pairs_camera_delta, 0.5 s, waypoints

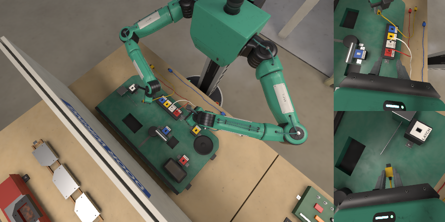R -152 -75 1125, -35 32 88, 7 -93 36, 21. L 116 16 984, -41 -12 90, 70 -68 22, 42. Base. Camera 1145, 0 -33 -94

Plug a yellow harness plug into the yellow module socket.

R: position x=+60 y=-27 z=-76 rotation rx=-10.9 ry=+30.1 rz=+4.7 grip=-21 | L: position x=+0 y=-1 z=+0 rotation rx=-0.4 ry=+0.3 rz=-0.1 | base forward=+0 left=+0 turn_left=+0.0
